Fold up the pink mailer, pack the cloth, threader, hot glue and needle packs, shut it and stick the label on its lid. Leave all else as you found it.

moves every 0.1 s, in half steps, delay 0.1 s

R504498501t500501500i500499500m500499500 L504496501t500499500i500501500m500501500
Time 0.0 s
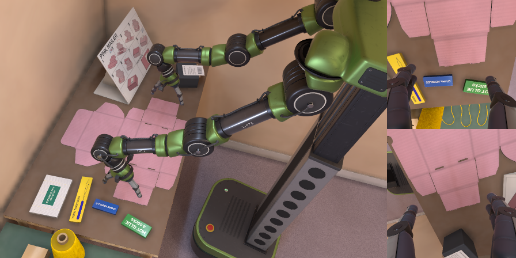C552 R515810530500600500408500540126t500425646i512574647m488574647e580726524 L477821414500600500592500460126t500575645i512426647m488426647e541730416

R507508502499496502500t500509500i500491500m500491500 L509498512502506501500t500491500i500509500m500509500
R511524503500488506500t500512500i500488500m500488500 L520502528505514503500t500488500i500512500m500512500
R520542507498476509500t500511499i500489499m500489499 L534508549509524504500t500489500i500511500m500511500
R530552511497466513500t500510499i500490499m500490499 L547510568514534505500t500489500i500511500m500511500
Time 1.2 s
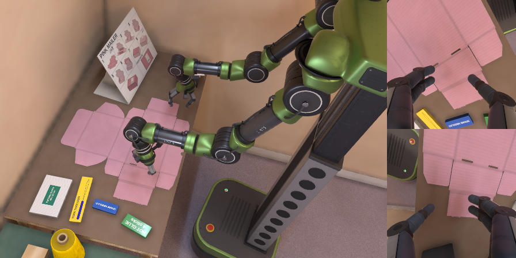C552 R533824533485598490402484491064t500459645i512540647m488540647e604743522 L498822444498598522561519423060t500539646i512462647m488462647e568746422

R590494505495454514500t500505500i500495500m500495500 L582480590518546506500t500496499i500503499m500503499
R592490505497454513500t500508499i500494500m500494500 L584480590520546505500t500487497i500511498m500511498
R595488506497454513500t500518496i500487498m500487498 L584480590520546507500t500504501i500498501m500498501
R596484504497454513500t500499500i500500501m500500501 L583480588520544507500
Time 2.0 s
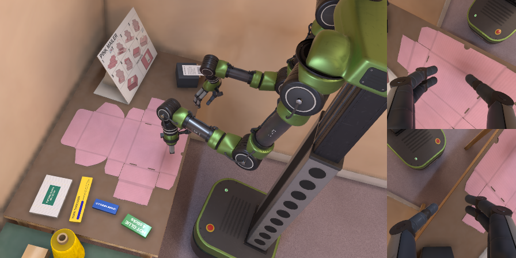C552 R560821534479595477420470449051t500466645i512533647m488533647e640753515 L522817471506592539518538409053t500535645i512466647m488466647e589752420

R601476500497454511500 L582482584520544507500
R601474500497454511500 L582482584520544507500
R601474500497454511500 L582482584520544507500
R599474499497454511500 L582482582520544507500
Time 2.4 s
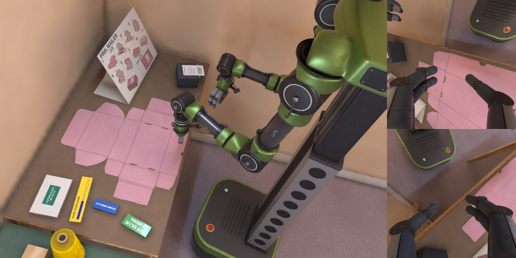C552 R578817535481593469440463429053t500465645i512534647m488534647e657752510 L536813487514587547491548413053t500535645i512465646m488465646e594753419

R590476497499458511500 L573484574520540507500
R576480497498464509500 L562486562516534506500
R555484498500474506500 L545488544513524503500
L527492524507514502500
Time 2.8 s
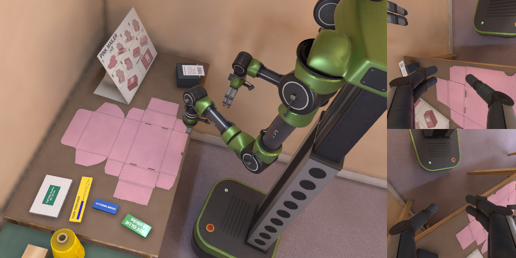C552 R590814534483592464457460419053t500465645i512534647m488534647e669749502 L547811498520583551473555421053t500535645i512465646m488465646e597753418

L513496509
hold
hold
hold
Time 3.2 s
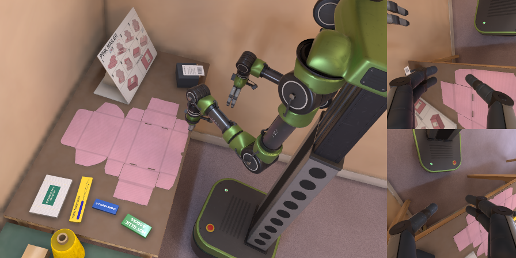C552 R594813534484591462463459416053t500465645i512534647m488534647e672748499 L550810501523582552468557425053t500535645i512465646m488465646e597753418

hold
hold
R503498497
L501498498
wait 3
B504501503
B514505510
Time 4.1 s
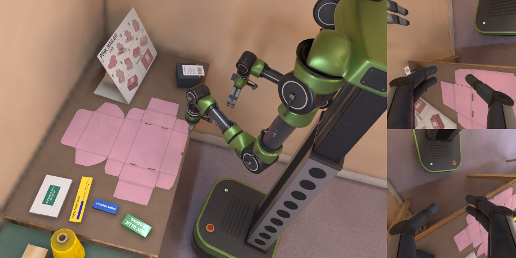C552 R594812534484591462463459416053t500465645i512534647m488534647e672748499 L550810501523582552468557425053t500535645i512465646m488465646e597753418

B527511520
B540516529
B549520536
L489504498502500498500 B554522539
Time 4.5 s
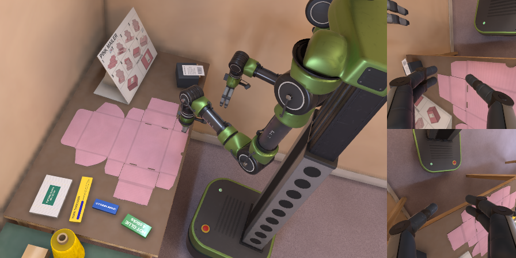C552 R582812532485591462468459415053t500465645i512534647m488534647e660748501 L539810496520582553471557423053t500535645i512465646m488465646e589753416

L496502499 B554523540
B550521537
B543518532
B532513524
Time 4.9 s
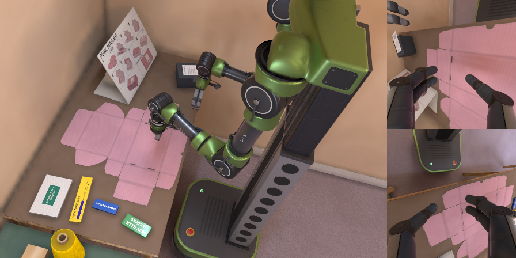C552 R547813525491591460477459412053t500465645i512534647m488534647e631748503 L509811485515582556481558421053t500535645i512465646m488465646e570753410

B518507514
hold
hold
hold
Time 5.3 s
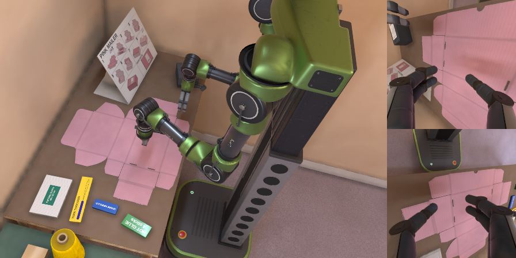C552 R535813520492591460481459411053t500465645i512534647m488534647e620748502 L498811478512582557484558420053t500535645i512465646m488465646e563753407

hold
hold
hold
hold
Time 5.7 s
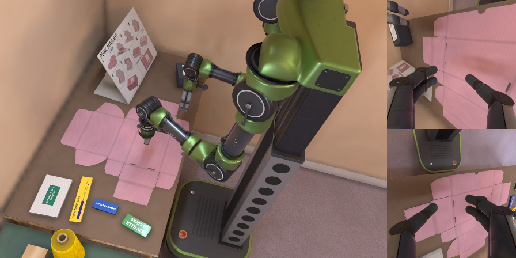C552 R536812521492591460481459411053t500465645i512534647m488534647e619748502 L500810479512582556484558420053t500535645i512465646m488465646e563753407

hold
hold
hold
R502508500e498508500 L502508500e500508500
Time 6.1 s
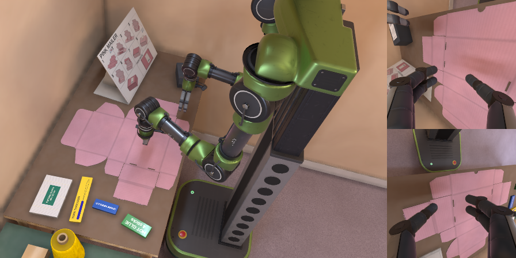C552 R535812520492591460481459411053t500465645i512534647m488534647e619748502 L499810479512582556484558420053t500535645i512465646m488465646e563753407

R500522500e498522500 L500522500e498522500
R500534498e500536500 L500534498e500534500
R500534498e500538500 L500534498e500538500
R502522498
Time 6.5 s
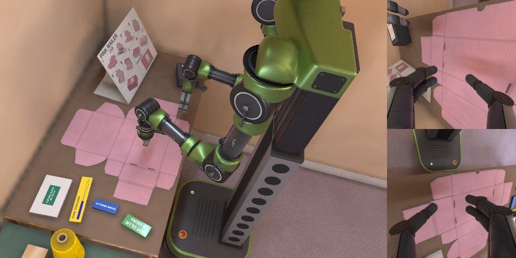C552 R536814521492591460481459411053t500465645i512534647m488534647e619751502 L499812479512582556484558420053t500535645i512465646m488465646e563755407

L502510500
hold
hold
hold
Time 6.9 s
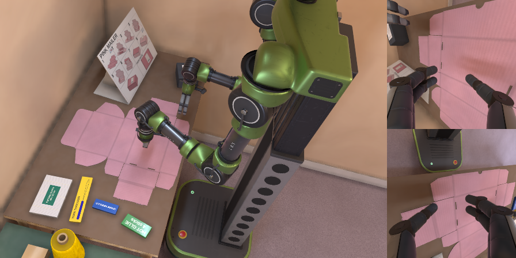C552 R536818520492591460481459411053t500465645i512534647m488534647e619754502 L499816479512582556484558420053t500535645i512465646m488465646e563758407

hold
R502520500 L502522500
R502540502 L504544500
R504560502 L504568502
R504568502 L504576502
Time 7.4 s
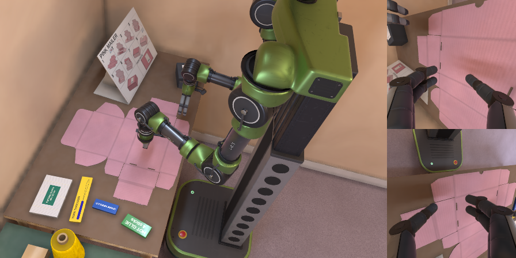C552 R536821520492591460481459411053t500465645i512534647m488534647e619754502 L499819479512582556484558420053t500535645i512465646m488465646e562758407

R504562502 L502572502
R502552502 L502560500500502502500
R502532500 L502548500
L502540498
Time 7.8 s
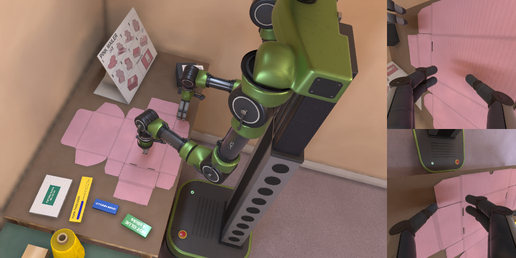C552 R536831521492591460481459411053t500465645i512534647m488534647e618754502 L499830479512582556484558420053t500535645i512465646m488465646e561758408

L504532500
L504528502
L504522504
L502518506
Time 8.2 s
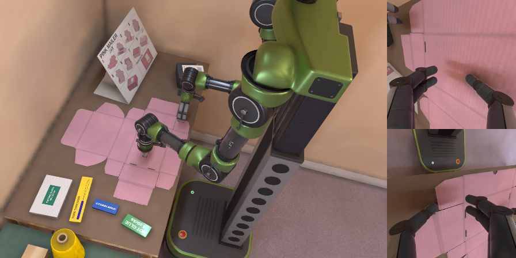C552 R536833521492591460481459411053t500465645i512534647m488534647e617754503 L499836479512582556483558420053t500535645i512465646m488465646e560758409

R502500500 L504516506
L504514506t500505501
Lt500507502
Lt500509503
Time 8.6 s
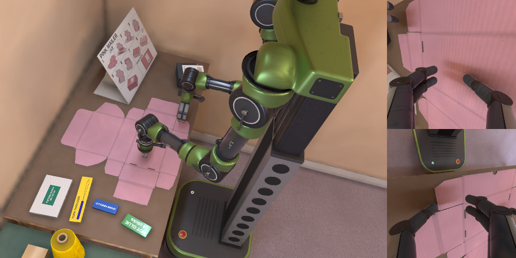C552 R536833521492591460481459411053t500465645i512534647m488534647e617754503 L499837479511582555483557419048t500530644i512465646m488465646e560758410

Lt500510503
Lt500511503
Lt500512503
Lt500513503
R496500502 Lt500514503
Lt500515502
Lt500515502
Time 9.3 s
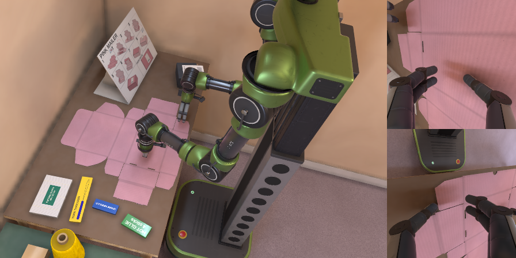C552 R536833521492591460481459411053t500465645i512534647m488534647e617754503 L499837479511583555483556419049t500531645i512465646m488465646e560758410

Lt500516502
Lt500517502
hold
Lt500518502
R498510502 Lt500519502
R496530502
R494542498 Lt500520502
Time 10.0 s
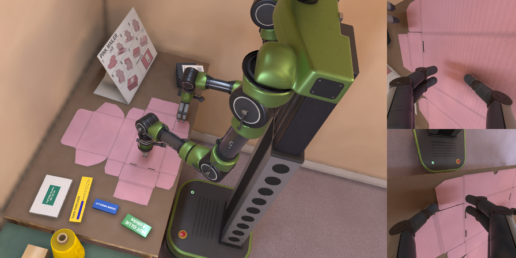C552 R536833521492591460481459411053t500465645i512534647m488534647e617755503 L499837480511583555483556419050t500532645i512465646m488465646e560758410

R494538494
R493526488 Lt500521501
R495514482
R495508476 Lt500521501
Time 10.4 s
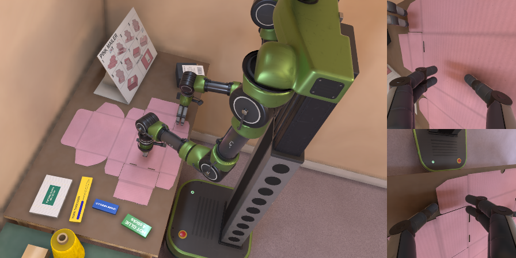C552 R535838521492591460481459411052t500466645i512534647m488534647e615755504 L499837480511583555483556419051t500533646i512465646m488465646e560758410

R495506474t500498501 Lt500521501
R495500476t500497501 Lt500521501
R497492482 Lt500522501
R497474482t500500501
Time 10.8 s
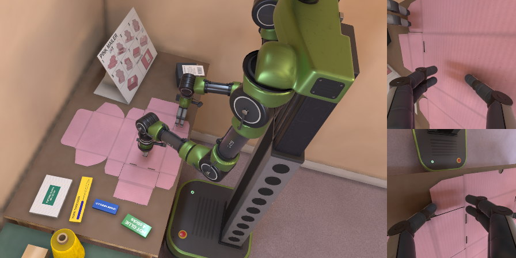C552 R534838517492592461481461410055t500462645i512534647m488534647e616755505 L499836480511583555483556419052t500534646i512465646m488465646e560758410

R497450480t500502501
R495428470t500505500 Lt500523500
R490422454t500508500
R490426454t500510500
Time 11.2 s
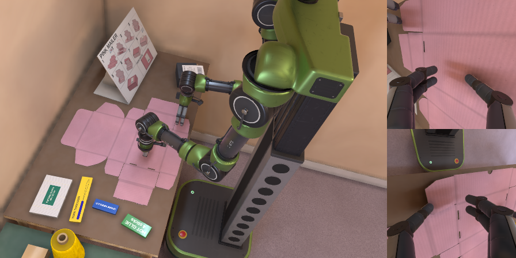C552 R534830515492592461481460410061t500457646i512534647m488534647e618755506 L499836480511583555483556419052t500534645i512465646m488465646e560758410

R492438466t500512499 Lt500523500
R500468502t500513499
R510508550t500509499
R514554575t500499500
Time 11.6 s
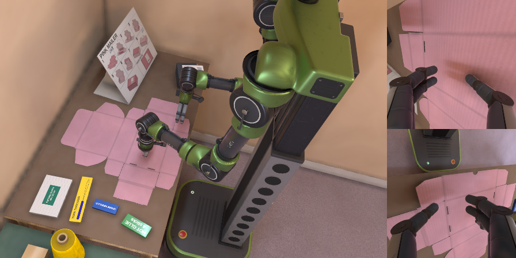C552 R533822511492592461481460410050t500468646i512534647m488534647e619754508 L500836480511583555483556419053t500535645i512465646m488465646e560758410

R514596571t500496500
R506602532
R497578484
R490526454500500502500
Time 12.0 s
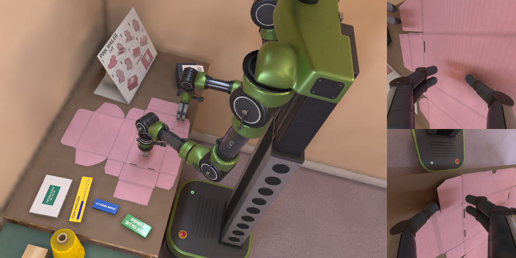C552 R535835520492591459481458411052t500465645i512534647m488534647e616755503 L500836480511583555483556419053t500535645i512465646m488465646e560758410

R489474448494502502500 Lt500524500
R489438446488502503500
R485424441484500503500
R482432427480500503500 Lt500524501
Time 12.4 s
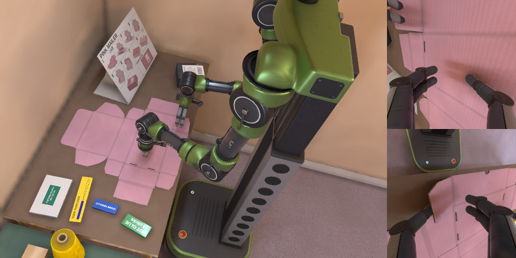C552 R534831512490590457481456412053t500464646i512534647m488534647e617755506 L500836480511583555483556419053t500535645i512465646m488465646e560758410

R480450413480498505500
R477476405478500505500
R477504401478500505500
R479532409478500503500
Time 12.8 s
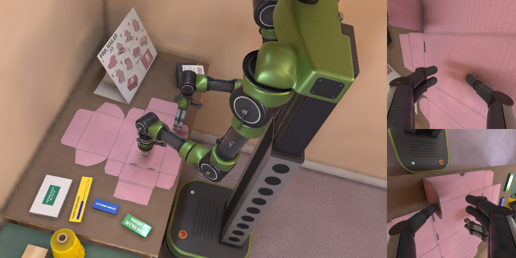C552 R531824499488584448483446417054t500463646i512534647m488534647e619754509 L500836480511583555483556419053t500535646i512465646m488465646e560758410

R482558421478500503500t500502500 Lt500524500
R485562441482500503500
R490554462486500503500
R495534482
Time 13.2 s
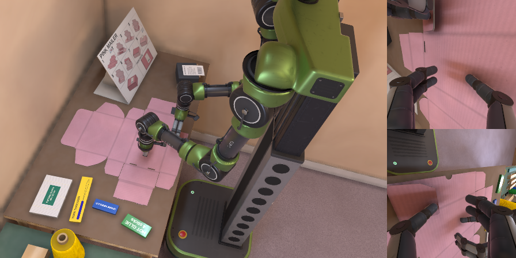C552 R528832486487578439484438424052t500465646i512534647m488534647e616755513 L500836480511583555483556419053t500535646i512465646m488465646e560758410

R498518492
hold
Rt500497501
Rt500496501
Rt500495501
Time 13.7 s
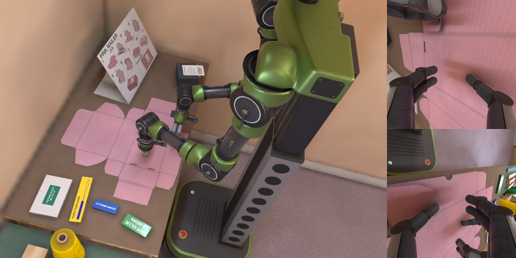C552 R528834485486577438484436425049t500468645i512534647m488534647e614756513 L500836480511583555483556419053t500535646i512465646m488465646e560758410

Rt500494501 Lt500525500
hold
R498502498t500493501
R500476506504500498500
R503444518508500498500t500492502
R506414538514500497500t500494501
R511402558518500495500
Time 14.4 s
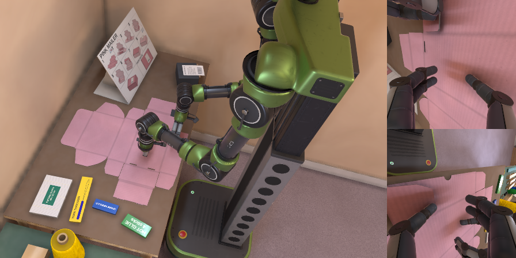C552 R528831486487578439484438424055t500462646i512534647m488534647e615755513 L500836480511583555483556419053t500535646i512465646m488465646e560758410

R516410575518500495500t500501500
R512426586516500495500t500504500
R492458580512500497500t500504499
R463486568510500498500t500503499
